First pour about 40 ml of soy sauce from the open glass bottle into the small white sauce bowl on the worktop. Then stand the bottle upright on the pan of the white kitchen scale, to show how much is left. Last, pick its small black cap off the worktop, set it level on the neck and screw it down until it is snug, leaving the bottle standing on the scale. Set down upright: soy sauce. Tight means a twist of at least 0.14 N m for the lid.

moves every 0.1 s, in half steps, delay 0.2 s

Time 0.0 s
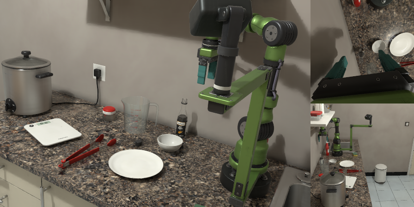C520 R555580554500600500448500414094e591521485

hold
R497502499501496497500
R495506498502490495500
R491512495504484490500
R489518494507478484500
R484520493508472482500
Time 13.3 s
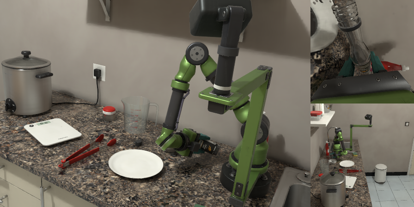C520 R558639530570536562534407515047e538543508

R487480505514500533500
R481476506512498534500
R473470507512496534500
R456468509511494532500
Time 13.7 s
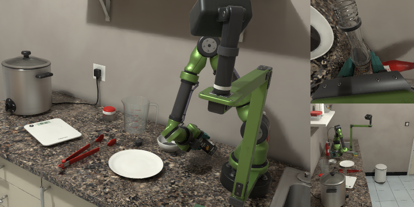C520 R555635531559546566557418506047e548534504

R440466512510490530500
R419466514508484531500
R403466516508482529500e525488492
R395466517507480527500e511494500
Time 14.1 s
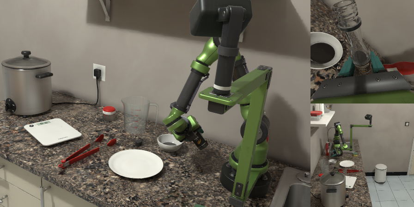C520 R544628533542554573576435504047e558528499

R394468520505480524500
R391474519504480524500
R390478517502478525500
R390480517501478523500
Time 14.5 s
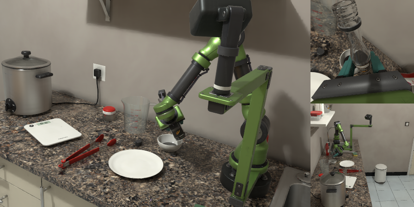C520 R521620537519557580586451514047e558528499

R388484518501478523500
R388490516502478525500
R388494516500478526500
R388496516497478525500
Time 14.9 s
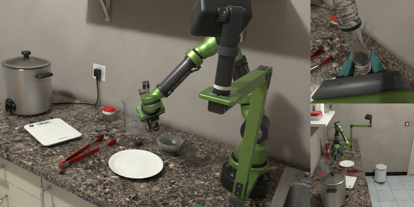C520 R496616541495557582590468528047e554531501

R388498516496478523500e468526526
R387500514498478520500e465530530
R389502513497478519500
R389502515498478516500
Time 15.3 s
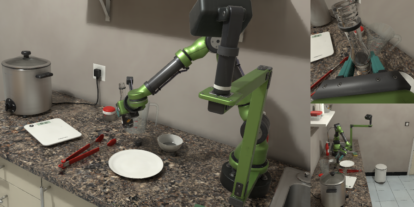C520 R471616545472556578589485543047e547536507

R389502515498478512500
R389502513497478510500
R391504512497478508500
R391508512498476505500
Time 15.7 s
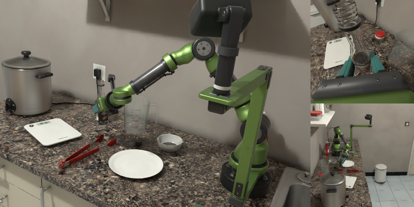C520 R446616548454553571582495557047e537545511

R392514512500476504500e454572525
R401530511500480504500
R414546512499482503500
R444554506499488503500
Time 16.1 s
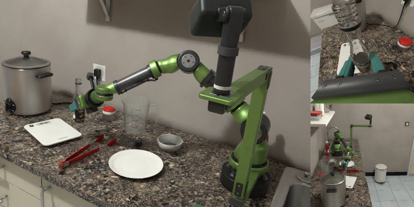C520 R422618551441552562572499570047e527561516

R477552503501494502500
R495534498
R499512498
hold
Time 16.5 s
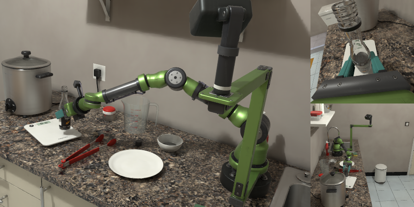C520 R412629553436552557566500575047e522572516

hold
R501510502
R500518500
R500516500
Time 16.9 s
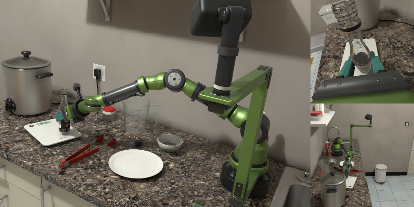C520 R412630552436552557566500575047e521572516

R500512500500500500516
hold
R500502500
hold
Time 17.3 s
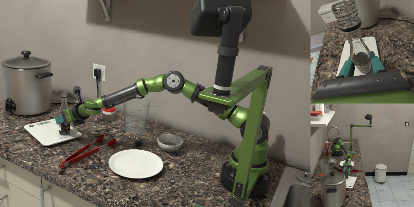C520 R412633553436552557566500575047e521574516

hold
hold
hold
hold
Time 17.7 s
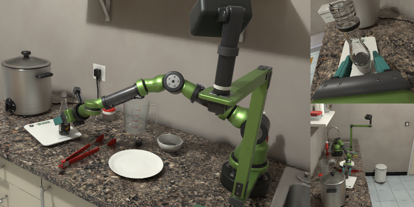C520 R412633553436552557566500575063e521574516

R514494488500500500503
R530486473
R546474459e528438495
R561466449500504500500e535426490
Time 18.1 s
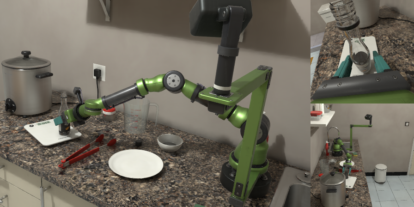C520 R415632551436552557566500575064e523569515

R573462451497512499500
R581462460497518497500
R595478483497526497500
R607496502497532497488
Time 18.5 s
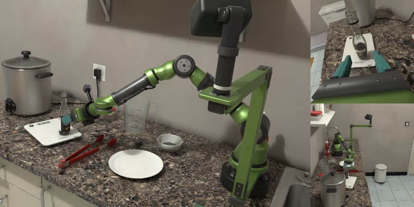C520 R429625540439552560570500571066e531552511

R610508511496534495500
R611512513496534495500e530468494
R609512514496536495500e530472499
R609512514495536498500
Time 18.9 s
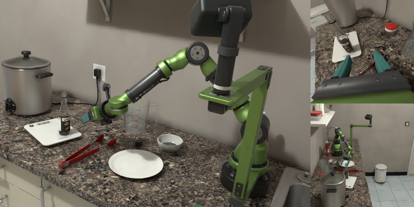C520 R452624540455555570584500554063e539543508

R609516514495534498500
R609524512497532497500
R599540509497530497500
R584550509495526498500
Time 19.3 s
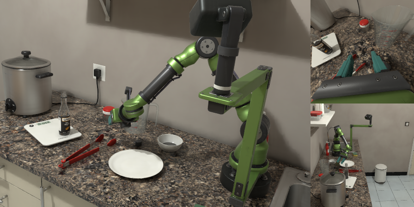C520 R476627543475558577595501531054e545538507

R559550508497516497500
R536540505499508498500
R515522500
R504506500500502500500
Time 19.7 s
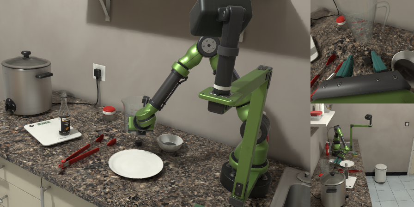C520 R492637544487560579599500516054e543539508

hold
hold
R499512507500500500495
R497524514500500500490
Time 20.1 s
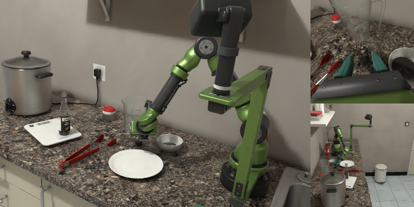C520 R493638544488560579599500515054e543540509

R497536519e481524523
R497542519500500500490
R498536512
R500524504
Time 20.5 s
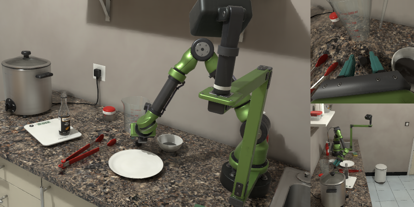C520 R493645548488560579599500515040e538545512

R500512500
hold
R500500500
R500500500498500501460
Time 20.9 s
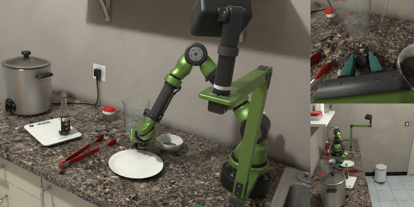C520 R492649549488560579599500515040e536547513

hold
hold
hold
hold
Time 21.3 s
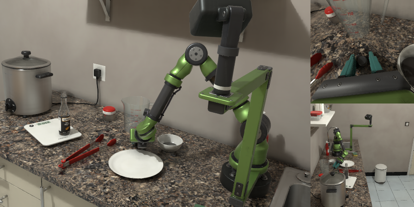C520 R492649549488560579599501515039e537547513

hold
hold
hold
R500486500
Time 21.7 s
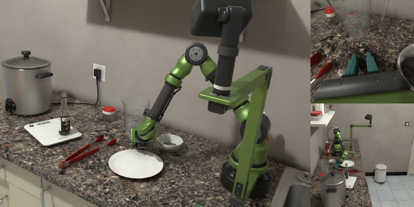C520 R492649549488560579599501515027e537547513

R500468500
R500452500
R500442500
R500448500
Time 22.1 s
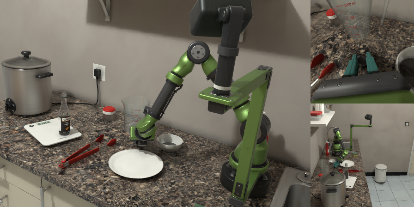C520 R492644549488560579599501515027e541543512

R501462502
R501480502
hold
hold
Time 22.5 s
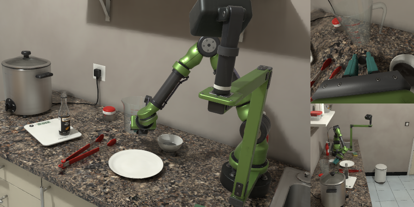C520 R492634549488560579599501515027e546537510

hold
R489492500503494501500
R477484501505488502500
R465472504510480504500
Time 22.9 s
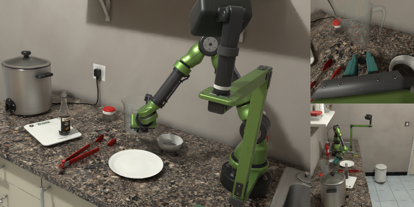C520 R492634549488560579599501515027e546537509

R457464505511472506500
R450460503512468508500
R448458504514468507500
R447456502515468509500
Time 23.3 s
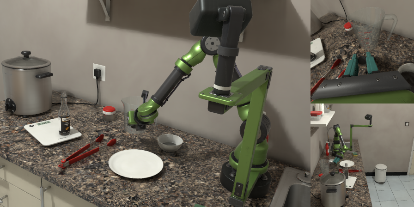C520 R484627550472554579595502532027e549535508

R447458502515468509500e514494507
R445458503512468508500
R442456502511466506500
R438454502510466504500
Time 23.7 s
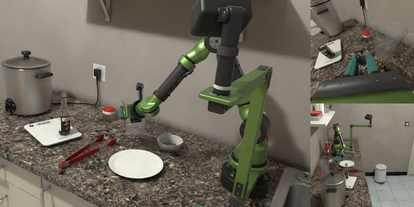C520 R472618550450543575584503555027e552534509

R432454502508466503500
R425456501504464500500
R423456501503464497500
R417456504499466492500
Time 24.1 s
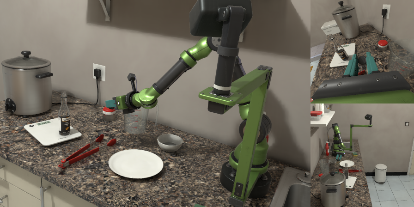C520 R457608551430537562567501575027e554533511

R416462502495468487500
R440472501494476490500
R464484497496486495500
R473490498498490496500
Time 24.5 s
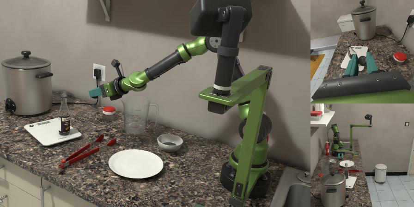C520 R440599552420543543546498589027e551536513

R477492501498492494500
R477492501496492495500
R475494502496492495500
R470488501498488494500
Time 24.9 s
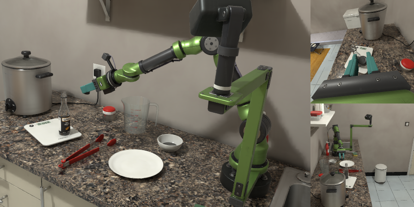C520 R434597552419547535539498592027e547537509

R451476496498478494500
R443480498496470491500
R447488498497468488500
R457494500498466490500
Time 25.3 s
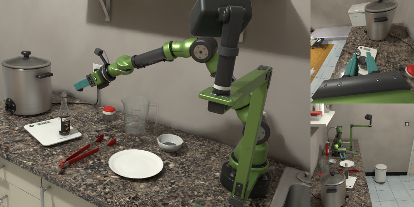C520 R425593551417552523526499597027e536544502

R467502498499464492500
R473506498500466496500
R477510496498466496500
R481516497498470496500
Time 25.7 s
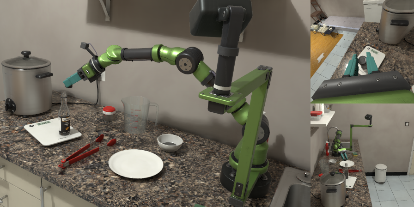C520 R416593551419558500500499600027e529556512

R487522499499478498500
R493520499500486500500
R497510499
hold
